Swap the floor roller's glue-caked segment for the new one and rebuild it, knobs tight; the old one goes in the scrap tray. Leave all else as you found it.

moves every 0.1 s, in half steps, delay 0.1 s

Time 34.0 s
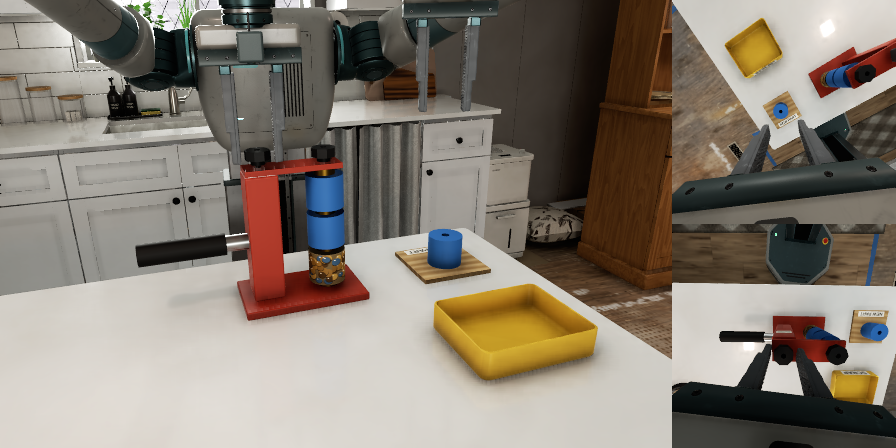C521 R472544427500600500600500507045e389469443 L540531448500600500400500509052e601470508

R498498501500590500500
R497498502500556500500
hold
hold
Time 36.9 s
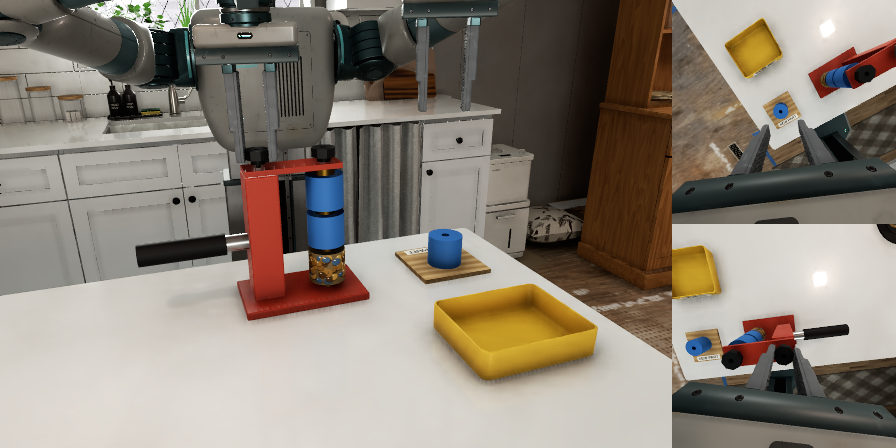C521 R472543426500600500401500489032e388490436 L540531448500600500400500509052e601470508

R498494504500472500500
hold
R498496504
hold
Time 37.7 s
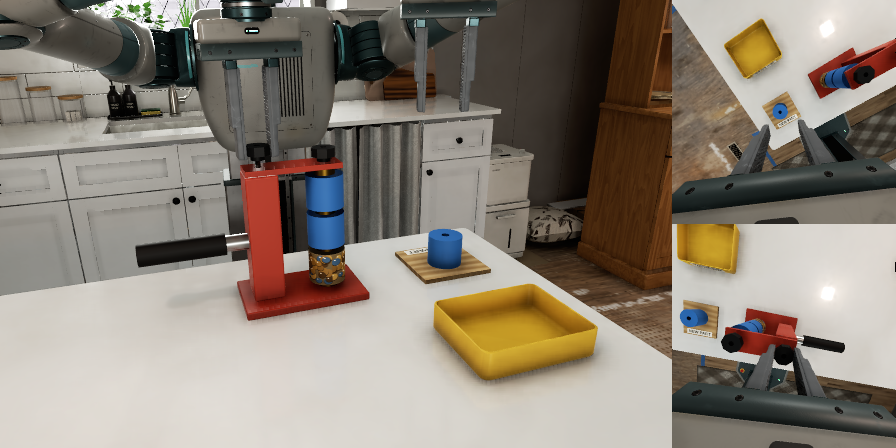C521 R472541427500600500406500467032e389490436 L538531447500600500400500509052e600470507

R444448455500552500500e463468514 L384504467
R417476428500562500500 L366506461500502500500
R402500412500564500500 L361508457e399484412
R395516404500564500500 L362508459e395488417
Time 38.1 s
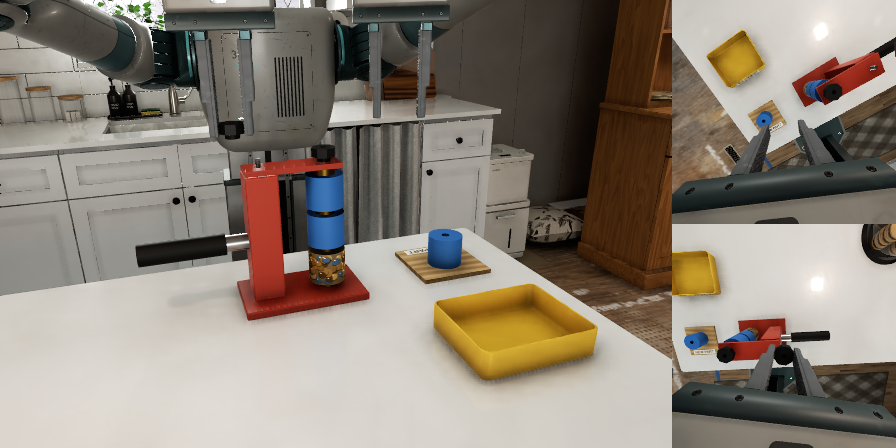C521 R463533419500600500400500495032e384485438 L520533442500600500400500509052e589467496

R397524406497564500500 L370508463e395490426
R400538411498566501500 L392506471e410496439
R405554417498568501500 L418504478e431500455
R419578427498570501500 L452500487
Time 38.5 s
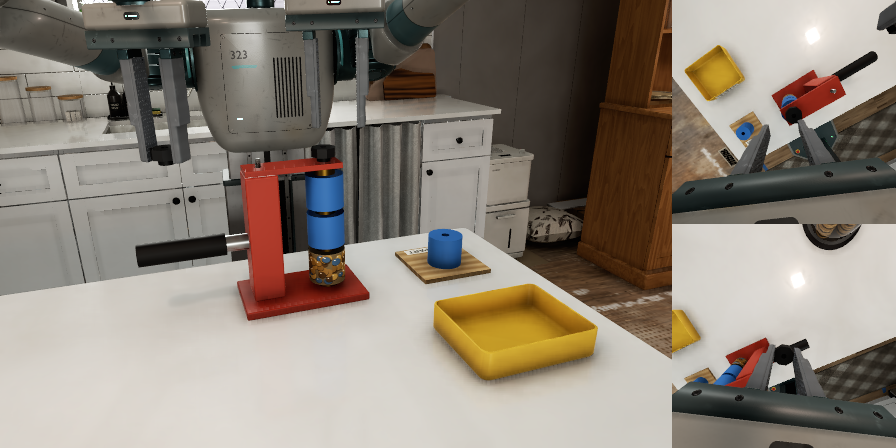C521 R446538403500600501405500532032e372488440 L499534435501600500400501510052e571465483

R433600438498572501500
R451618455498570501500
R464628467498566501500e478566497
R473634476498564501500e483566498
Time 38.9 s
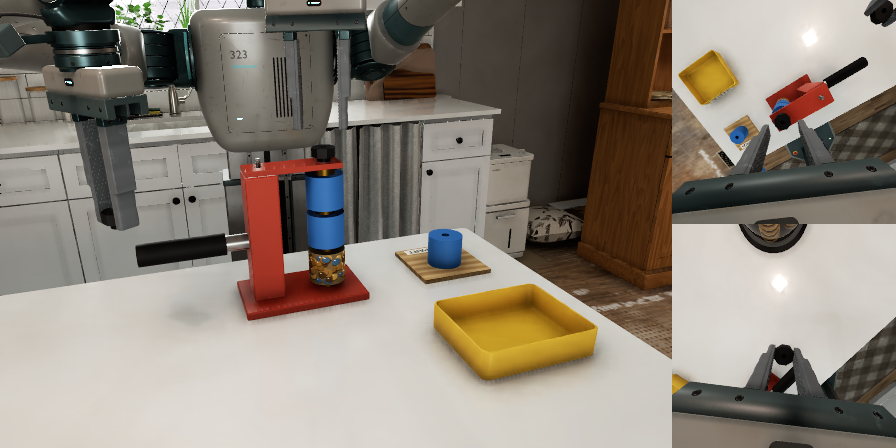C521 R434556392500600501427500568032e365497441 L494534434500600500400500509052e566464480

R475636479497562500500e492562496
R477636480497562500500
R478632482499558498500
R484614487500544500500
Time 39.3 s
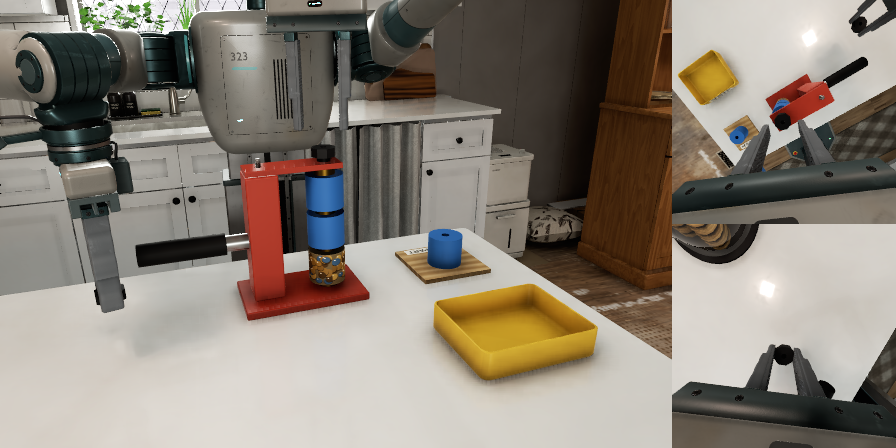C521 R430579388500600500456500590032e362507441 L494534434500600500400500510052e566465481

R489594493500526500500
R497564500
R500542503
R500520503
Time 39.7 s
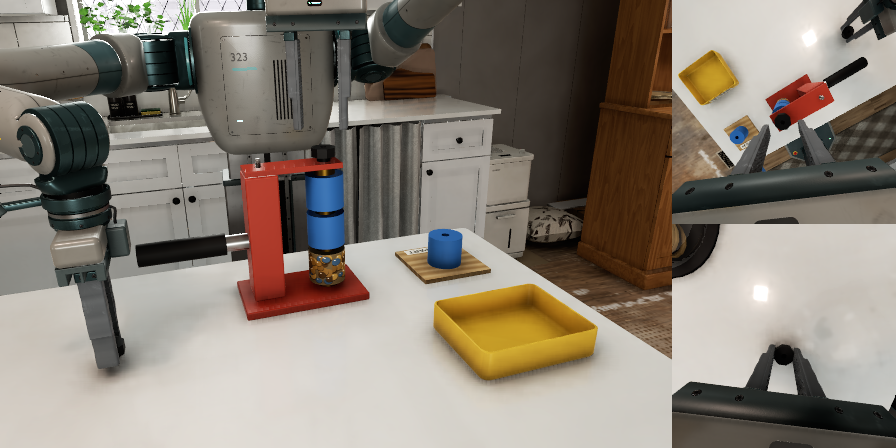C521 R428595387500600500471500596032e362517440 L494534434500600500400500510052e566465481

R501508502
hold
hold
L501500502
hold
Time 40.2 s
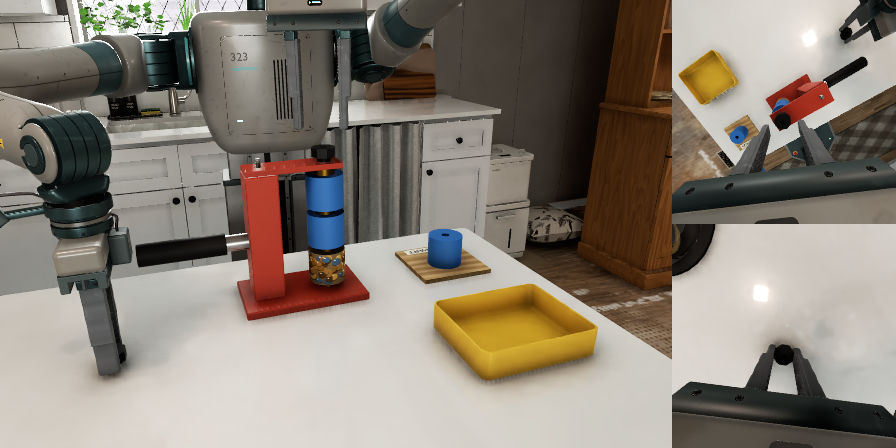C521 R428596387500600500471500596032e362518440 L494534434500600500400500510052e566465481

hold
hold
L504500502
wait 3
L502498503
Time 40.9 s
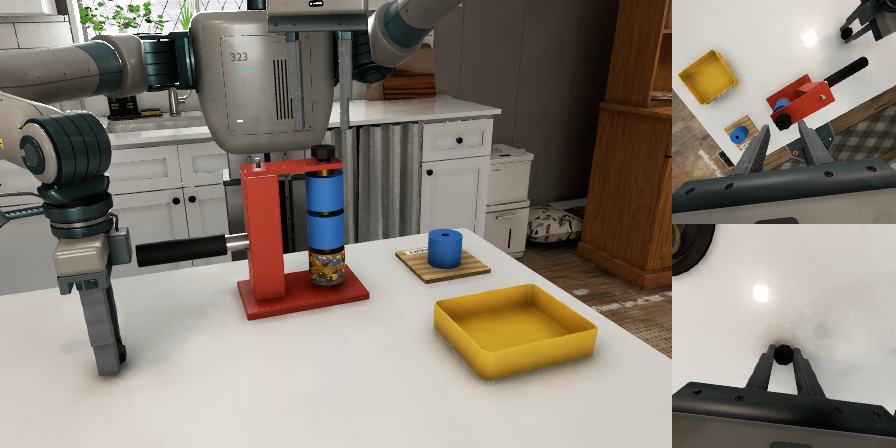C521 R428596387500600500471500596032e362518440 L495535434500600500400500510052e566465481

hold
hold
L502516499
L500532497
L500544497
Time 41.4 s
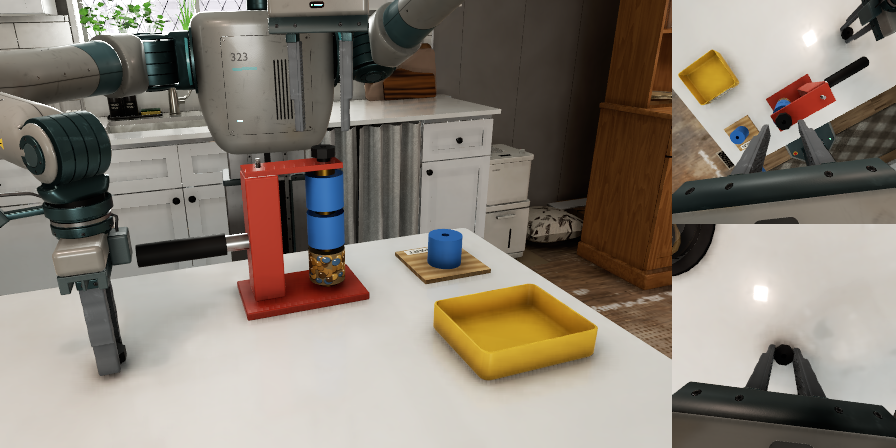C521 R428596387500600500471500596032e362518440 L495536434500600500400500510052e567465481

L500542497
L502536499
L501530502
L501520502
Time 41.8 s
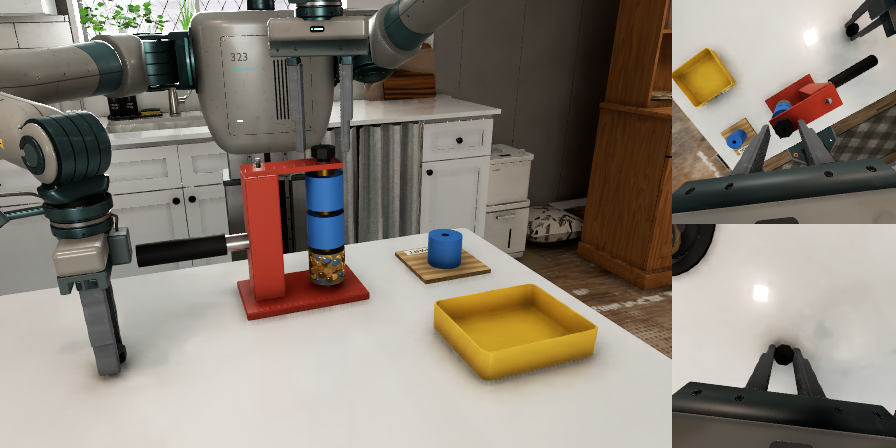C521 R428596387500600500471500596032e362518440 L495543433500600500400500510052e567469479

L501510502
hold
hold
L500498503500500500460
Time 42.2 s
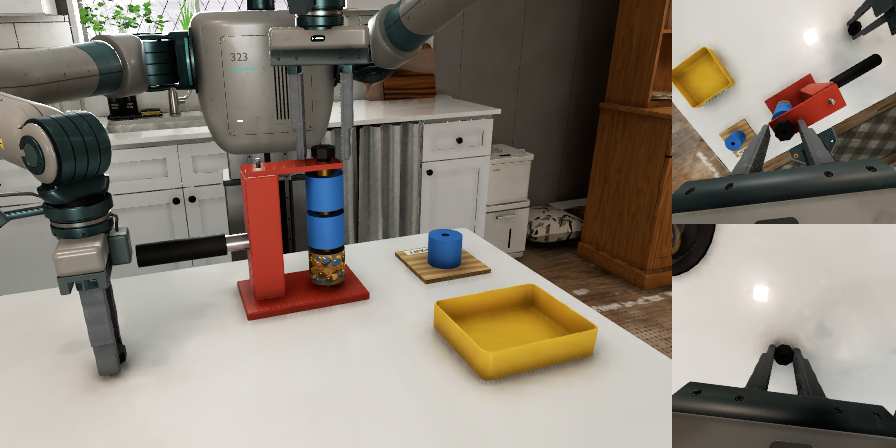C521 R428596387500600500471500596032e362518440 L495545433500600500400500510052e567471478

L500498503500500500460
L500498503500500500462
hold
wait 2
R500498503500500500519 L501498502500476500500
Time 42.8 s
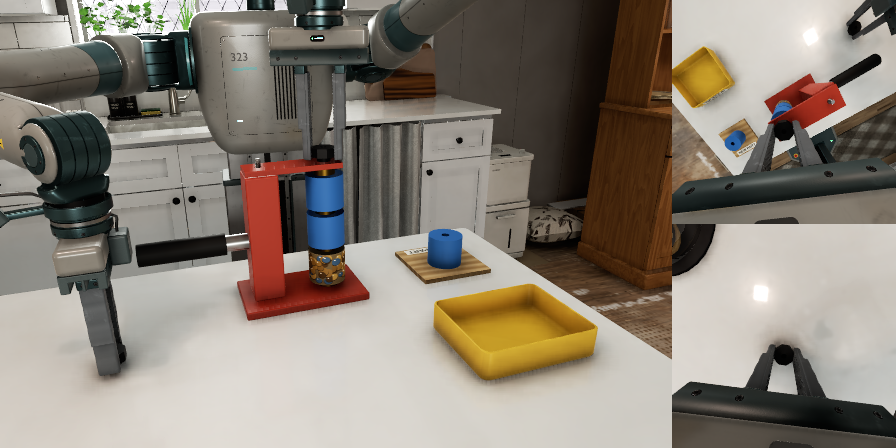C521 R428596387500600500471500596032e362518440 L495545433500600500400500510032e567471478

R501496502 L501498502500450500500e493484503
R502494503 L502498503500412500500
L502498503500384500500e483464511
L502498503500366500500
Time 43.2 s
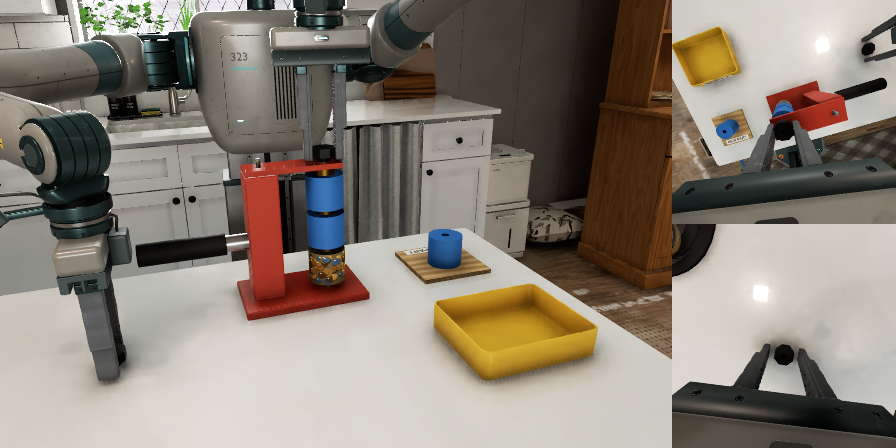C521 R428596387500600500471500596051e362518440 L495545433500600500403500477032e566468479

R500496503 L502498503500360500500e478460515
L502498503500358500500
R501492502 L502498503500358500500e474456516
R501470502 L502498503500358500500
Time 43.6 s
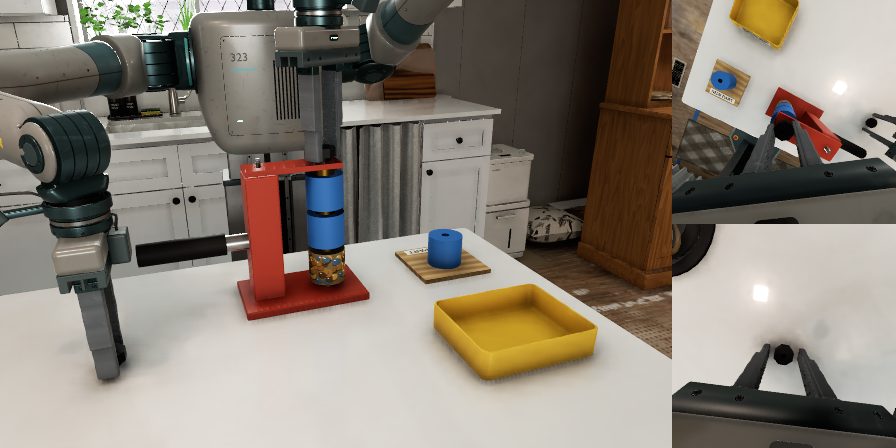C521 R428596387500600500471500596051e362518440 L495545433500600500449500414032e563461482

R501442502 L502498503500358500500e467454516
R501406504 L502498503500358500500
R502380506 L502498503500358500500e458454518
R503362507 L502498503500358500500
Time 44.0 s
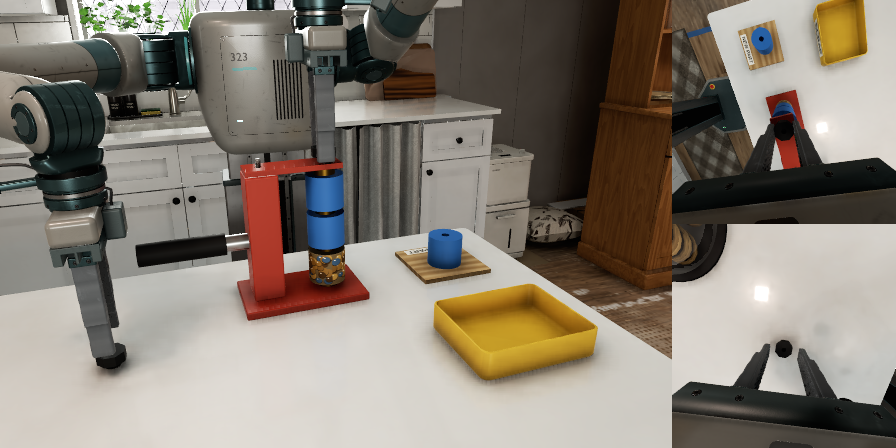C521 R428586387500600500471500596051e362514441 L495545433500600500529500404032e558453485

R503356507e511428501 L502498503500358500500
R503354510 L502498503500358500500
R503354510 L502498503500358500500e441454522
R503356510 L502498503500358500500
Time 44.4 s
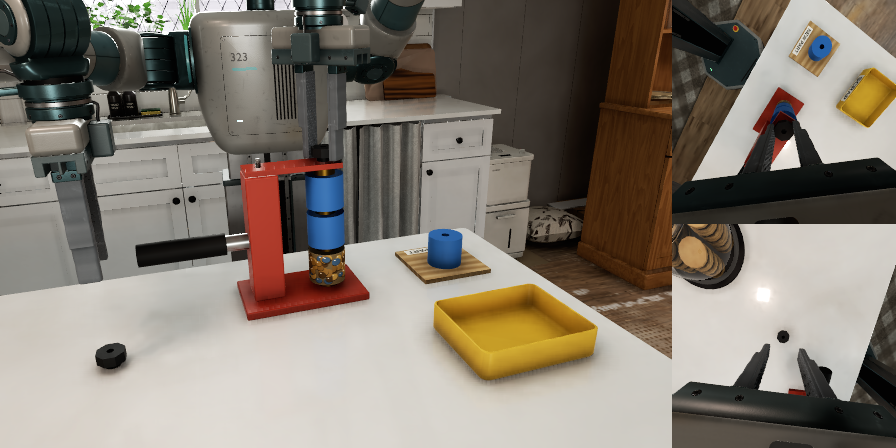C521 R428562388500600500471500596051e362503441 L495545433500600500590500457032e551445489

R502358516500500500512 L502498503500358500500
R508372539e510438510 L502498503500358500500
R514392563e503440513 L502498503500358500500
R517428576 L502498503500358500500
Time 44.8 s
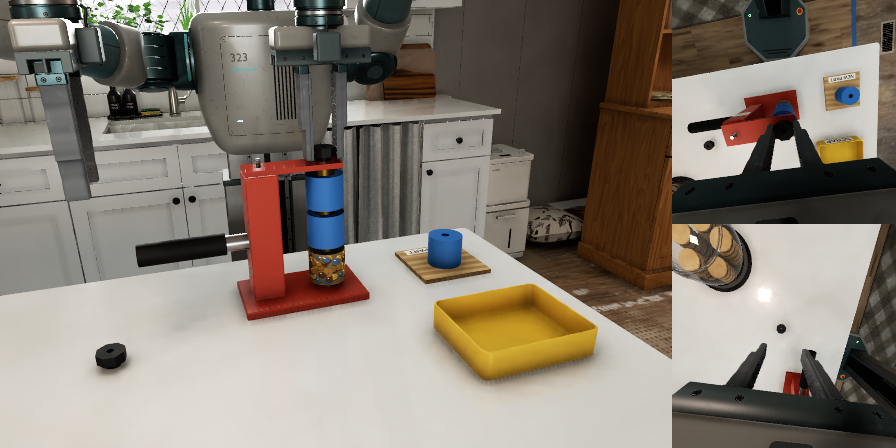C521 R429539391501600500471500596063e363492443 L495545433500600500593500538032e540437494

R513462571 L502498503500358500500e438478511
R510486548501500502500 L502498503500358500500e463490504
L502498503500362500500e486500498
L502498503500382500500e496504495
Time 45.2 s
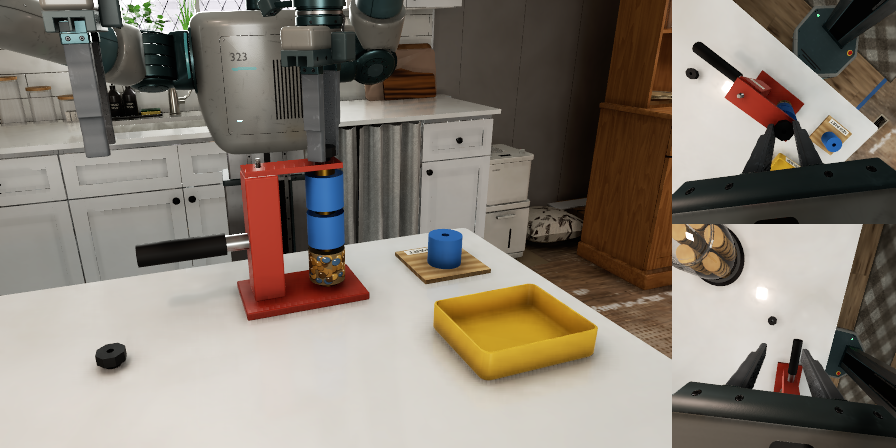C521 R431533401500600500471500596063e361486445 L495545433500600500535500594032e530432497

L502498503500408500500e499506493
R501498504 L502498503500444500500
L502498503500472500500
hold
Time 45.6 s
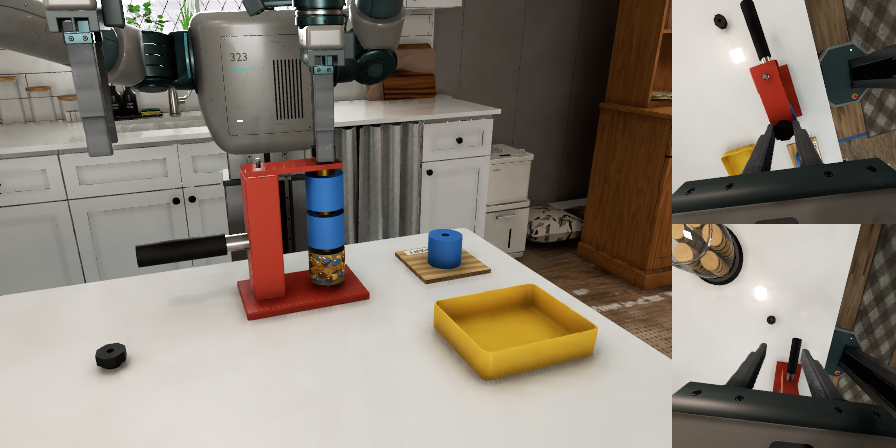C521 R431533402500600500471500596063e361486445 L495545433500600500485500599032e529431498

hold
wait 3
R504498502
R507498502
hold
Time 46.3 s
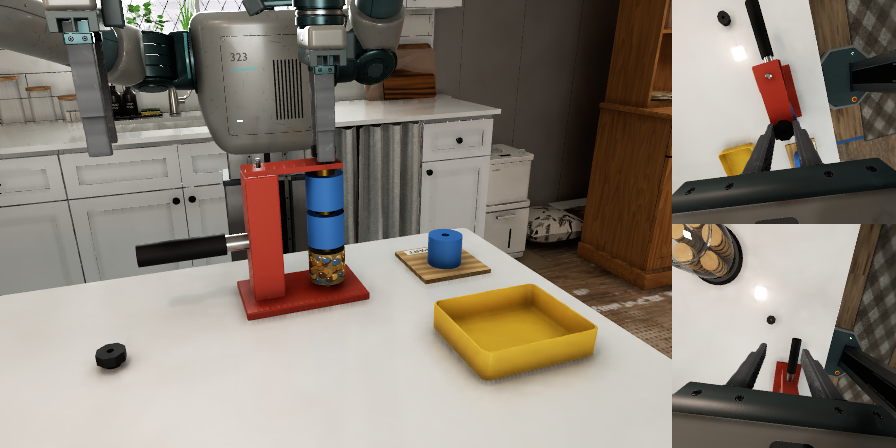C521 R431533402500600500471500596063e361486445 L495545433500600500483500599032e529431498

hold
hold
L502498503500506500514e514510489
L502498503500520500500e533518484
L502498506500558500500e585544465
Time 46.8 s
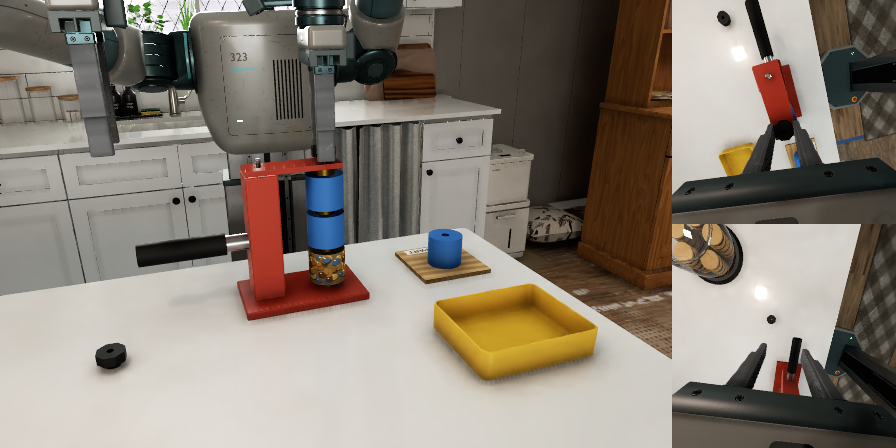C521 R431533402500600500471500596063e361486445 L495545433500600500484500599034e529431498

L501500504500598500500e630580448
L504500502500626500500e636596443
L506498498498638501500
L504496499498642501500
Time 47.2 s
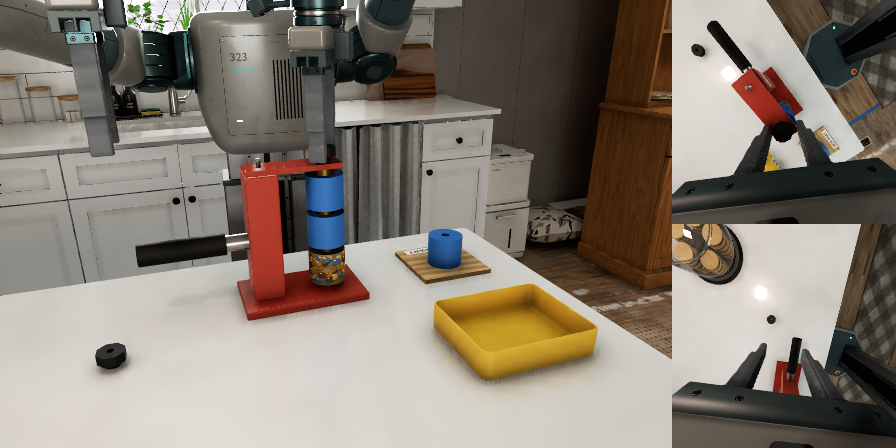C521 R432533402500600500471500596063e361486445 L495545434500600501530499595046e547441491

L500496503500642500500
L498498504500642500500
L500498503500642500500e537556473
L501500502500642500500
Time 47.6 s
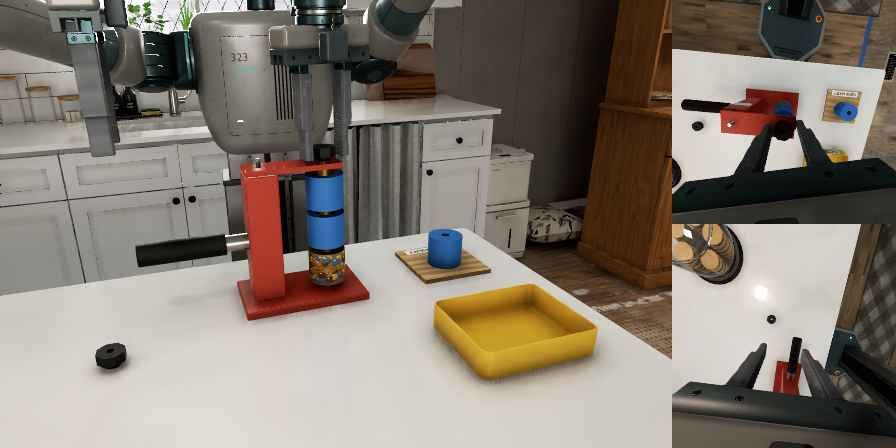C521 R432533402500600500471500596063e361486445 L495544434500600500591500542046e558452486

L502500503500642500500
R502498503 L502500503500644500500e525552477
L501498502500644500500
L500498503500644500500
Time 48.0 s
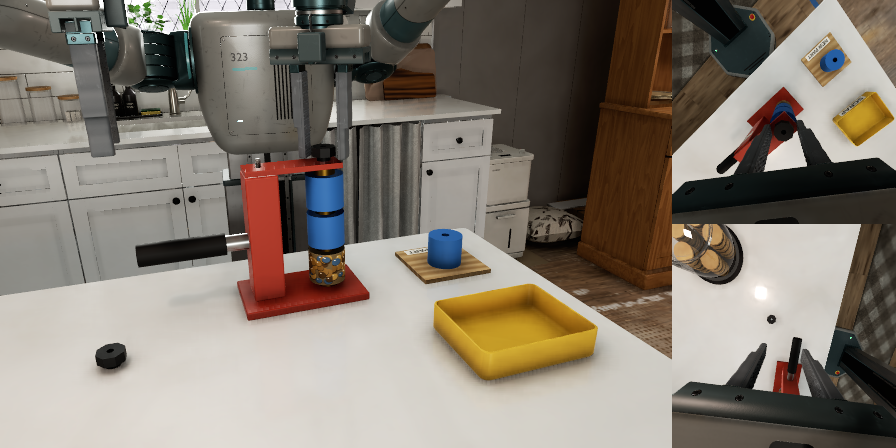C521 R432533402500600500471500596063e361486445 L495545433500600500592500461046e563460482

L500498503500642500500e518548481
L501498504500642500500
L502498503500642500500
L502500503501644502500e512546483
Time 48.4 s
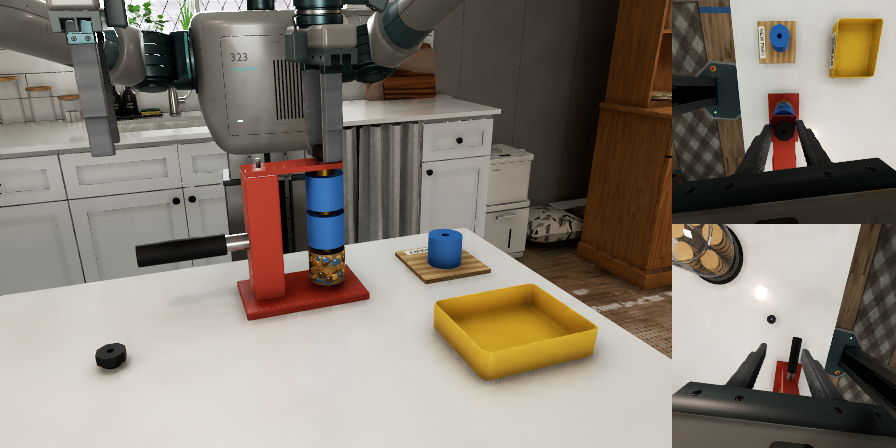C521 R432533402500600500471500596063e361486445 L495544433500600500533499406046e566468479

L501500502500644500500
L500498503500644500500
L500498503500642500500
L501498504500638500500e502532486
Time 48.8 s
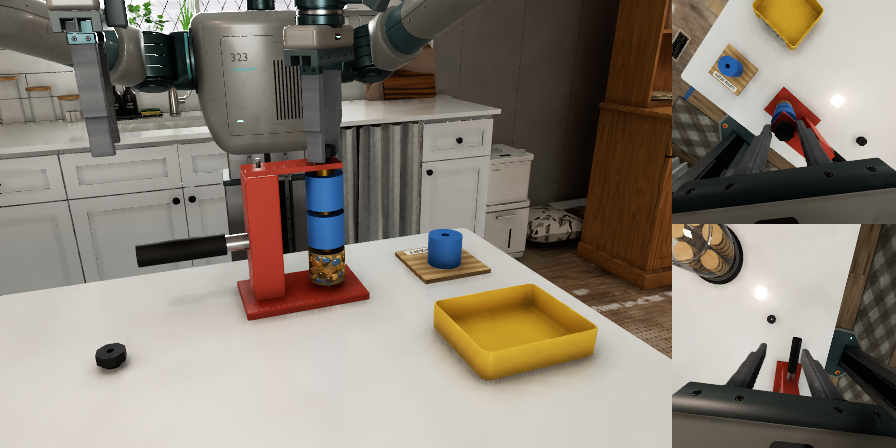C521 R432533402500600500471500596063e361486445 L495545433500600500452500412046e569475477

L502498503500636500500e500520490
L502498503500636500500
L500498503500638500500e500526490
L501500502499640498500
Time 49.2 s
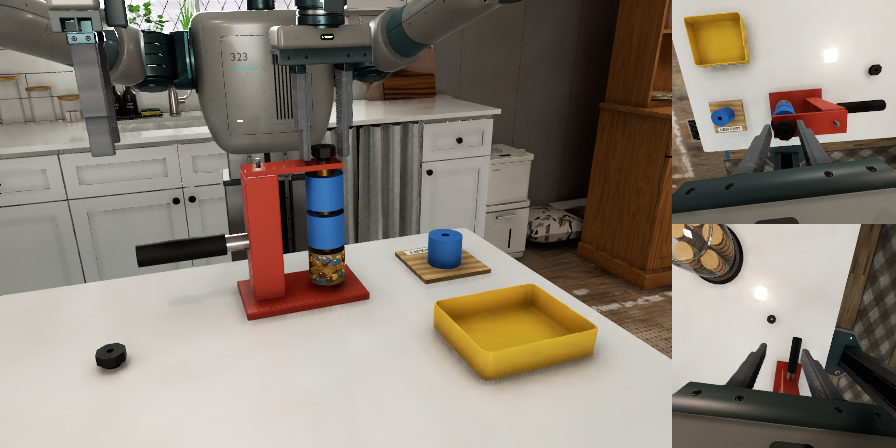C521 R432533402500600500471500596063e361486445 L495544433500600500403500474046e570479475

L501500502499640498500
L502498503499606498500
L500498503500560500500
hold
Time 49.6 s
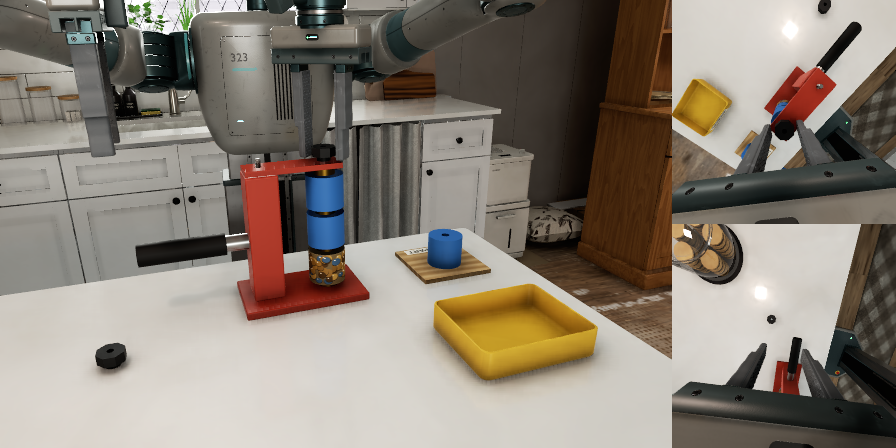C521 R432533402500600500471500596063e361486445 L495545433500600500415500553046e570485473

hold
hold
hold
hold
L502498503500494500460
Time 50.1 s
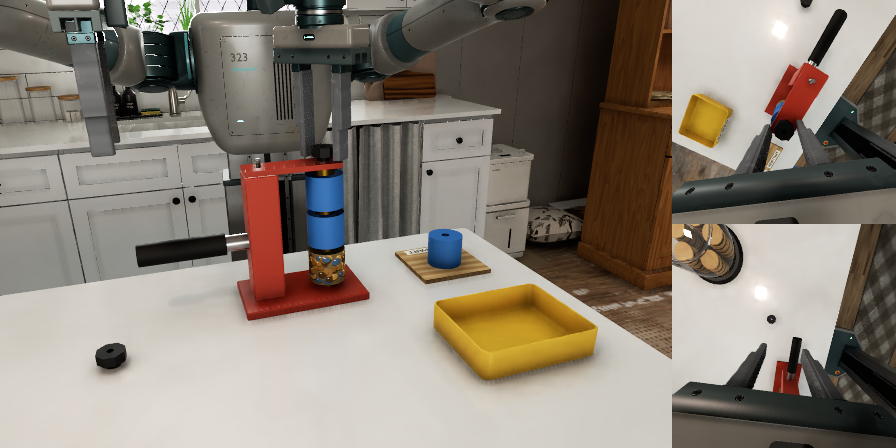C521 R432533402500600500471500596063e361486445 L495545433500600500418500558046e570485473

L502498503500480500460
L502498503500442500467e498484504
L502498503500402500500
L502498503500374500500
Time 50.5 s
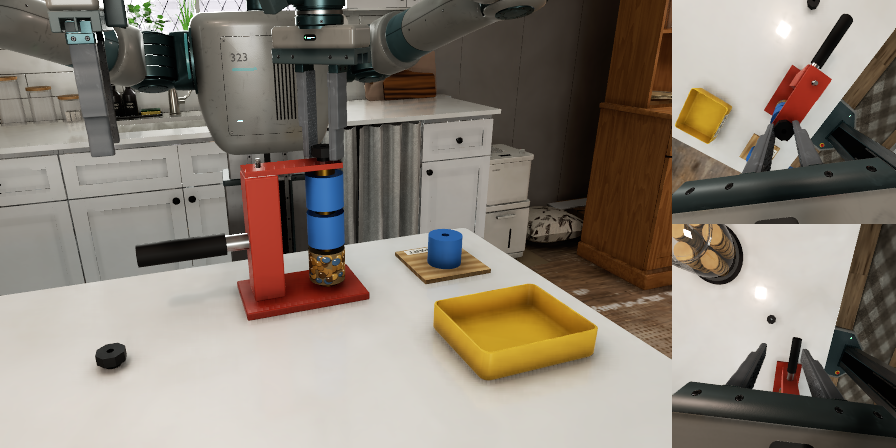C521 R432533402500600500471500596063e361486445 L495545433500600500412500547032e570484474

L502498503500360500500e495470509
L502498503500358500500
L502498503500356500500
L502498503500356500500e490464510
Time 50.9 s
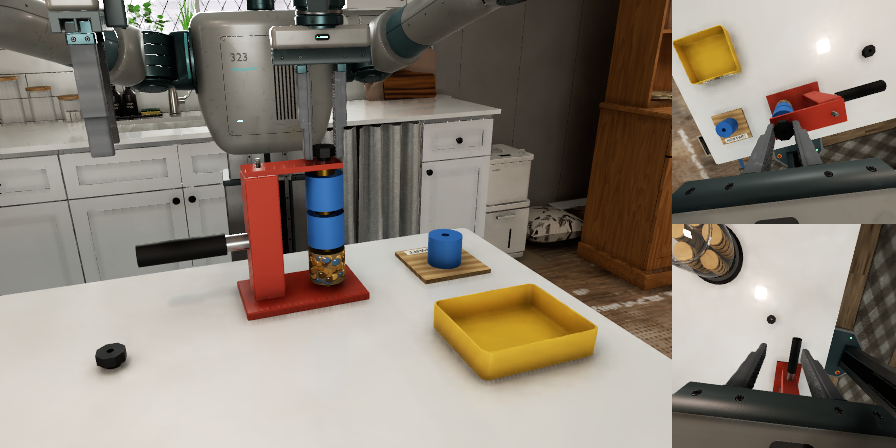C521 R431533402500600500471500596063e361486445 L495545433500600500404500473032e569479475

L502498503500356500500
L504498502500356500500
L504498502500356500500e487462513
L505498503500356500500
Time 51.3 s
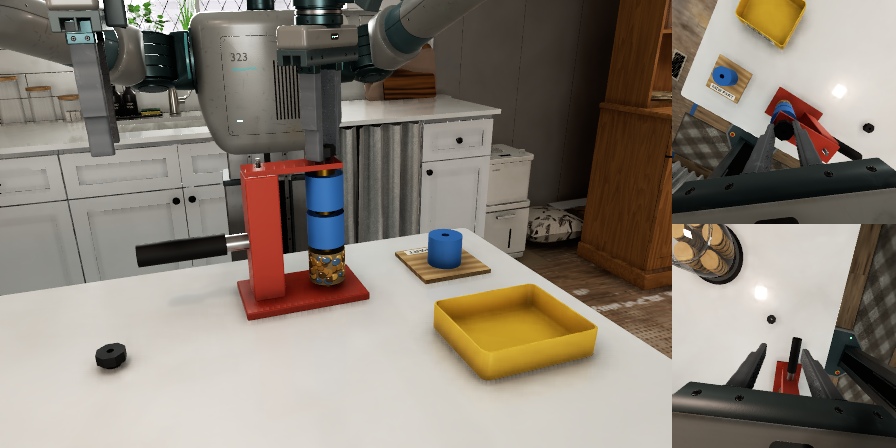C521 R432533402500600500471500596063e361486445 L495544433500600500455500411032e568473477

L504498505500356500500
L504498505500356500500e483458514
L504498505500356500500
L504498505500356500500
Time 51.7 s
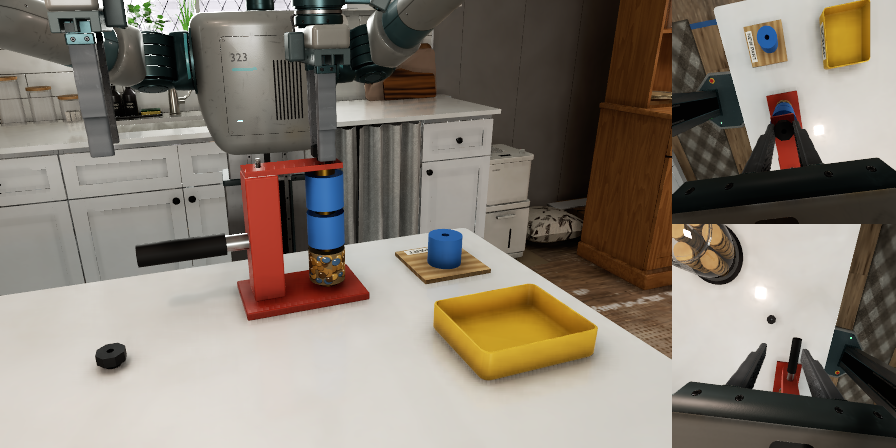C521 R431533402500600500471500596063e361486445 L495544433500600500537500407032e565465480

L504498505500358500500e474456516
L504498505500358500500
L504498505500356500500
L504498505500356500500e464452519
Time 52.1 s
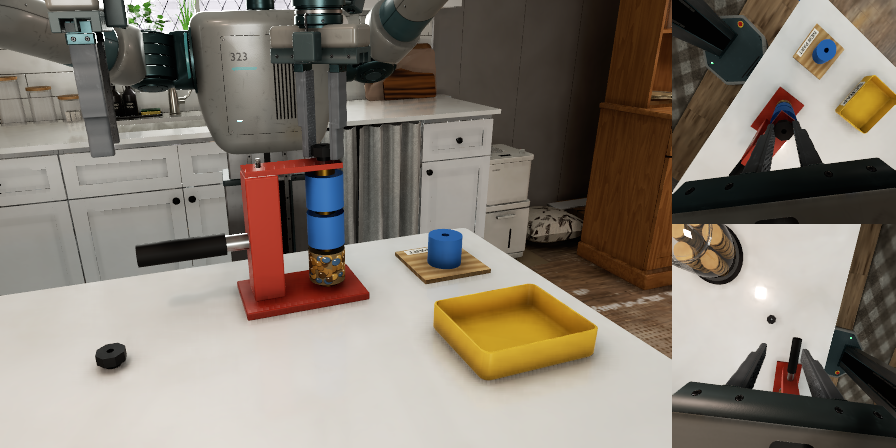C521 R432533402500600500471500596063e361486445 L495544433500600500593500464032e562457483

L504498505500356500500
L504498505500356500500
L504498505500356500500
L504498505500356500500e445452524
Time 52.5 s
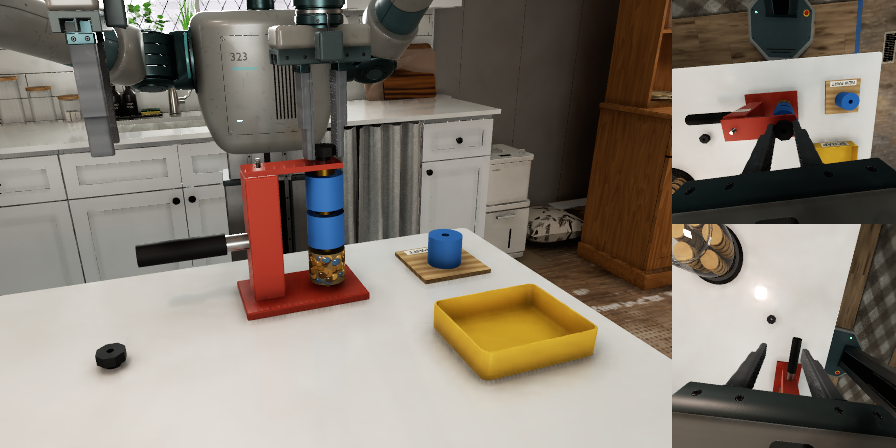C521 R432533402500600500471500596063e361486445 L495544433500600500589500546032e555449487

L502498506500356500500
L502498506500358500500
L502498503500366500500
L502498503500404500500
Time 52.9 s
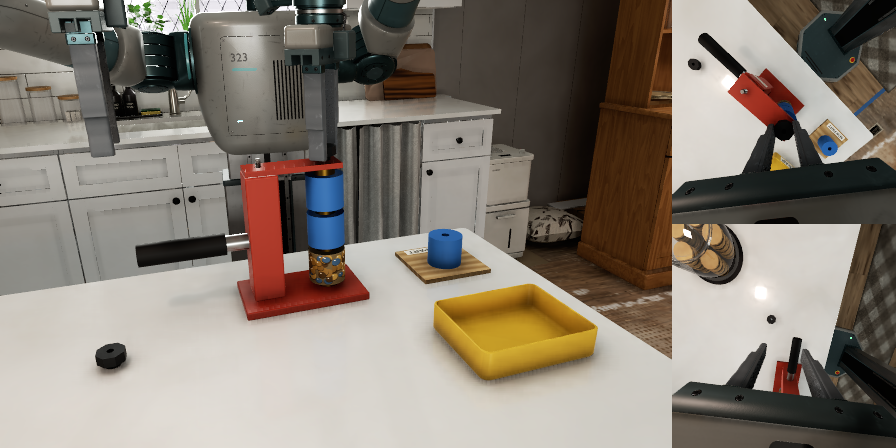C521 R432533402500600500471500596063e361486445 L495544433500600500525500597032e546440492

L502498503500446500500
hold
hold
hold
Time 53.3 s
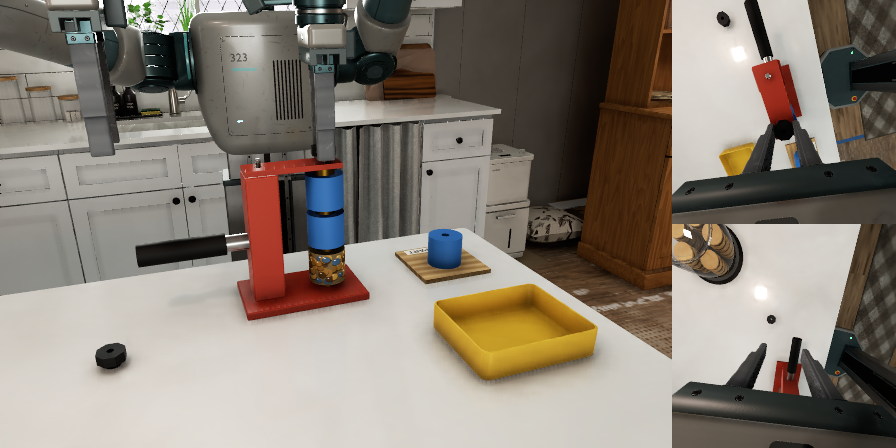C521 R432533402500600500471500596063e362486445 L495544433500600500483500599032e540436494

hold
L502498503500508500514
L502498503500520500500e525520483
L501498504500560500500e566552468
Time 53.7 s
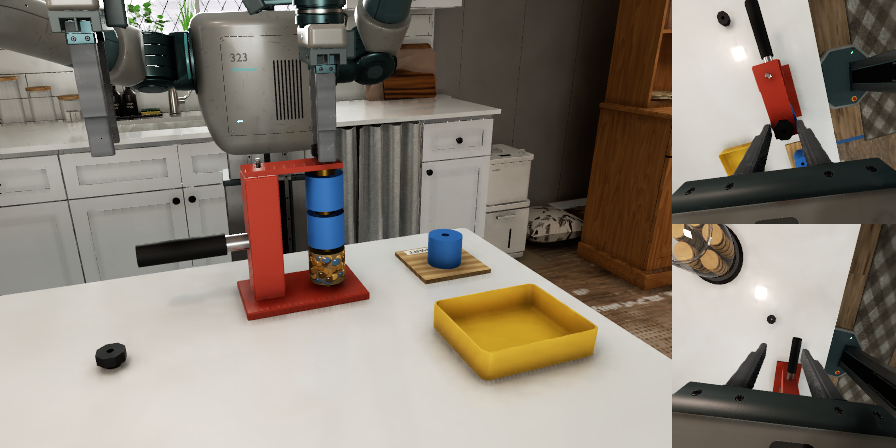C521 R432533402500600500471500596063e362486445 L495544433500600500485500599046e540436494

L501498504500598500500
L504500502500626500500
L504498502500638500500
L500498503500642500500
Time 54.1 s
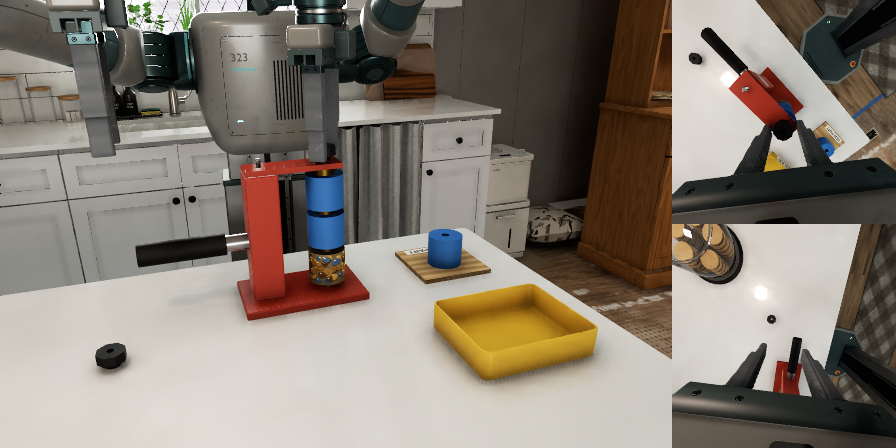C521 R432533402500600500471500596063e361486445 L495544433500600500539500592046e551444490

L500498503498642501500
L500498503500642500500
L501498502500642500500
L501498502500644500500
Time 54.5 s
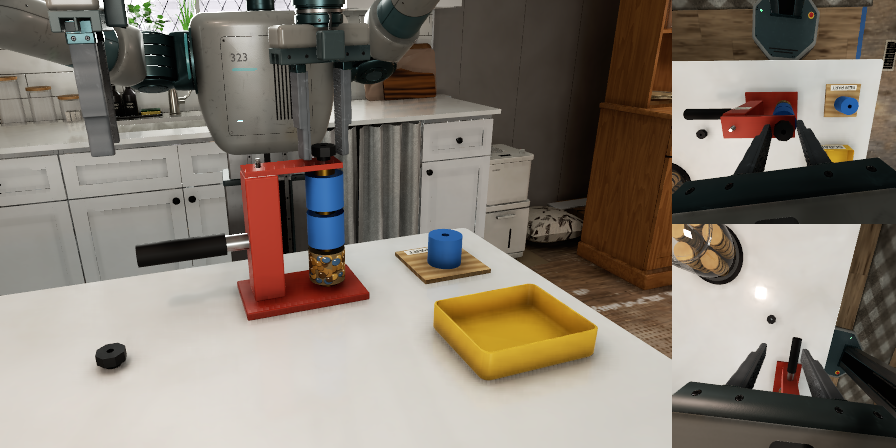C521 R432533402500600500471500596063e361486445 L495544434500600500595500533046e559454485

L501500502500644500500e527552476
L502500503500644500500
L502498503500642500500
L501498504501642502500e518550481
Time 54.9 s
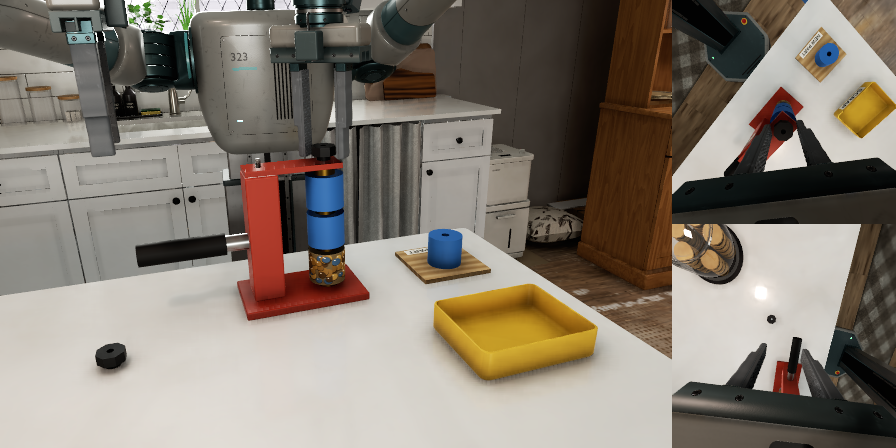C521 R432533402500600500471500596063e361486445 L495544433500600500582499443046e565464480

L500498503500642500500
L501500502500644500500
L501500502500644500500e508544481
L502500503500644500500
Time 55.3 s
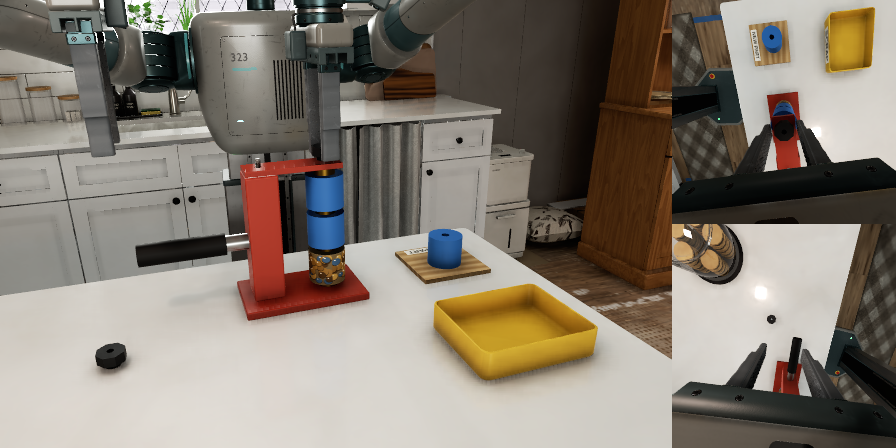C521 R432533402500600500471500596063e361486445 L495544433500600500523500403046e567470478

L501498504500642500500
L501498504500638500500
L500498503500636500500e501528489
L501498502500636500500e499516493
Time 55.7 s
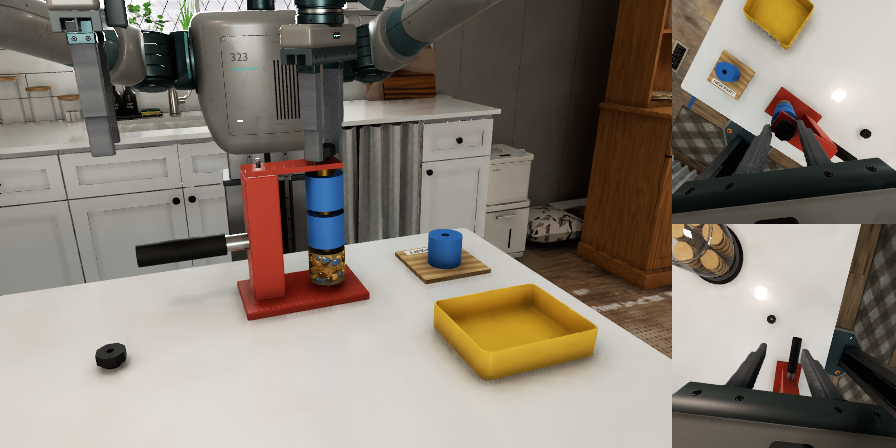C521 R432533402500600500471500596063e361486445 L495544434500600500444500417046e569477476

L500498503500638500500
L501498504500640500500
L502498503500642500500
L502500503500644500500e500534487
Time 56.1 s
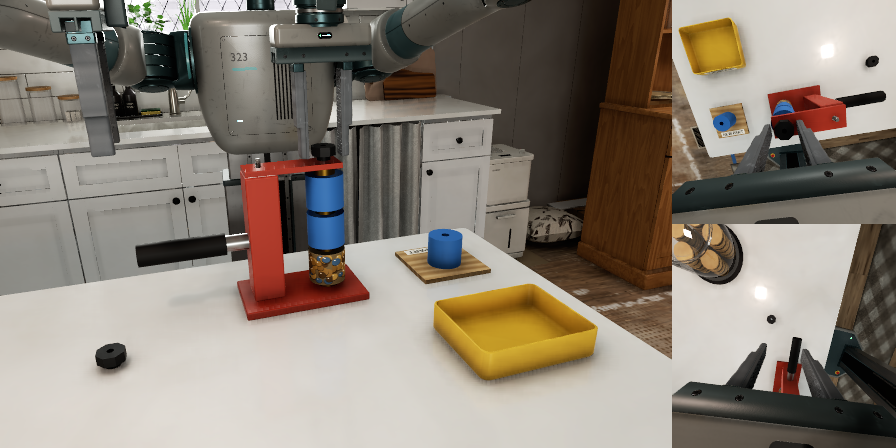C521 R432533402500600500471500596063e361486445 L495544434500600500401500483046e570480475

L501500502499640498500
L500500503499606498500
L500498503499560498500
hold
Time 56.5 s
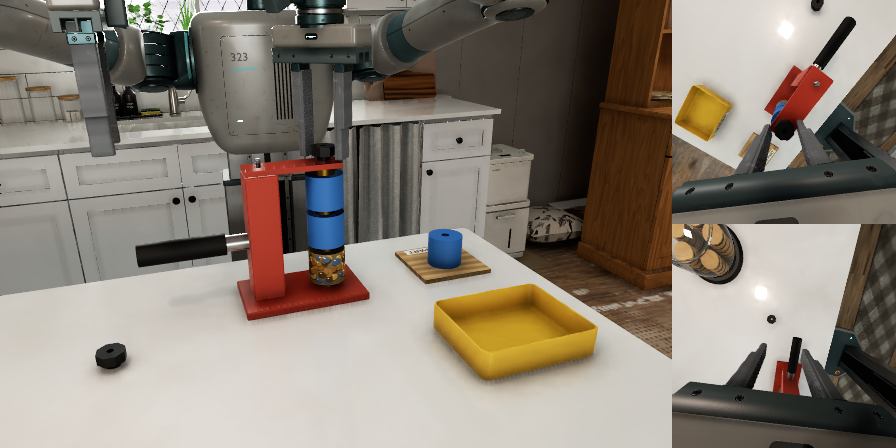C521 R432533402500600500471500596063e361486445 L495544433500600500415500553046e570485473

L502498503500506500500
hold
hold
L500498503500492500460
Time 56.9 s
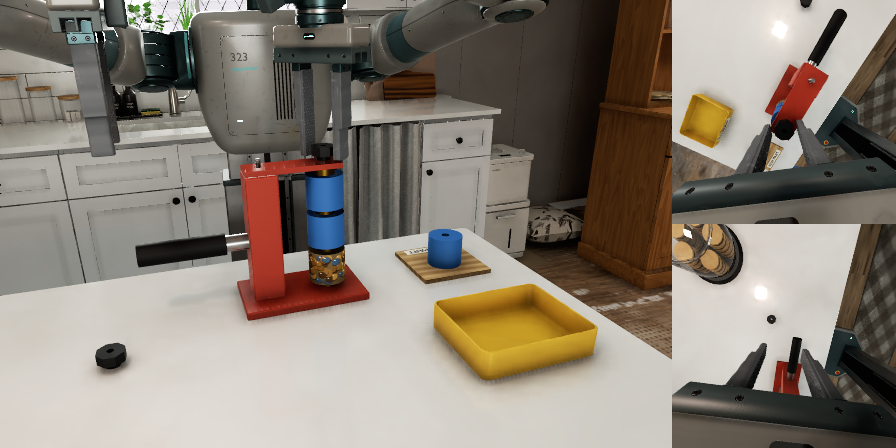C521 R432533402500600500471500596063e361486445 L495544433500600500418500558046e570486473

L500498503500480500460
L500498503500442500465
L501498502500402500500e497480505
L501498502500372500500
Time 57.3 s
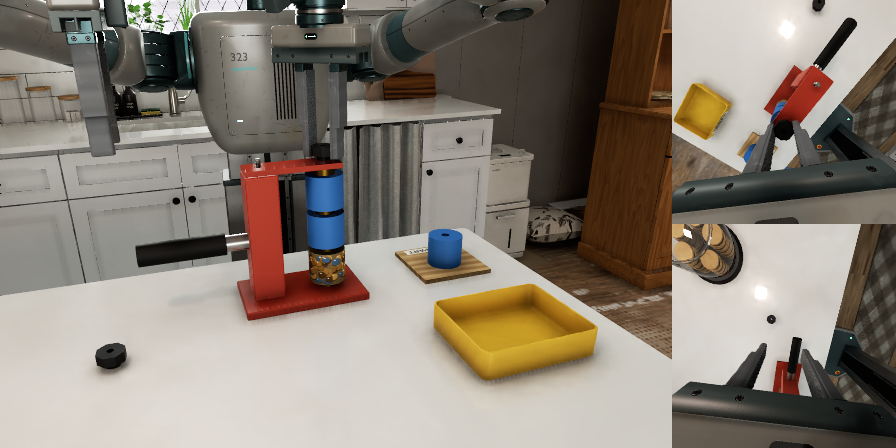C521 R432533402500600500471500596063e361486445 L495544434500600500409500541032e570486473

L502498503500360500500
L504498502500358500500e495468509
L504498502500358500500
L504498502500356500500
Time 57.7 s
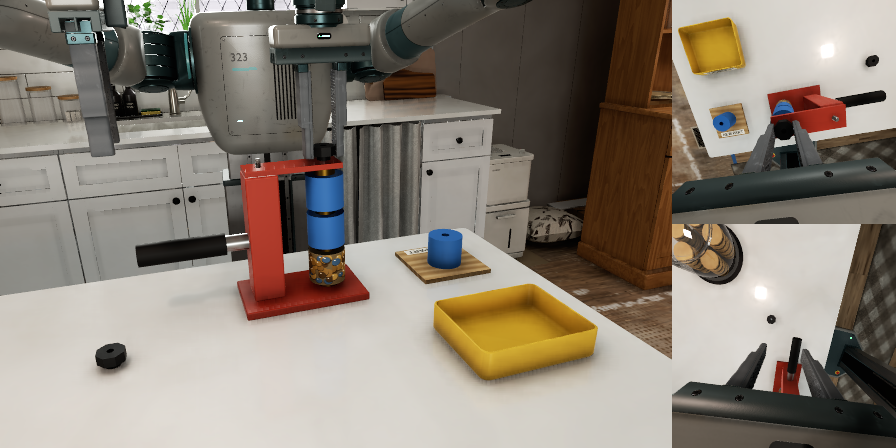C521 R431533402500600500471500596063e361486445 L495544434500600500407500464032e569481475

L504498502500356500500e490464510
L504498502500356500500
L504498502500356500500
L505498503500356500500e487462513
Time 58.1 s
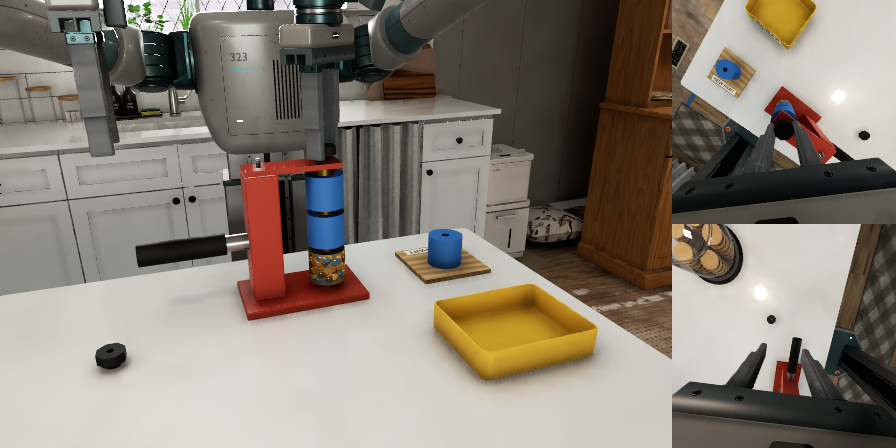C521 R431533402500600500471500596063e361486445 L495544433500600500465500406032e568474477

L505498503500356500500
L505498503500356500500
L505498503500356500500e483460514
L504498505500356500500
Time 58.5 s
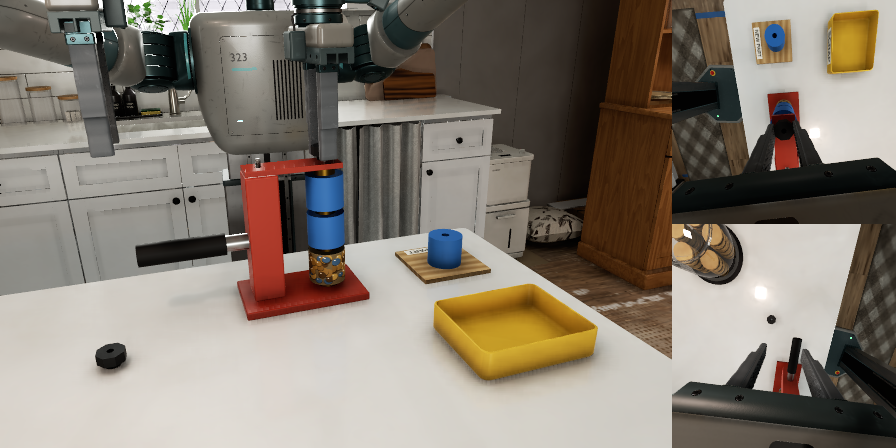C521 R431533402500600500471500596063e361486445 L495544433500600500546500411032e566467479

L504498505500356500500
L504498505500356500500e474454516
L504498505500356500500
L504498505500356500500
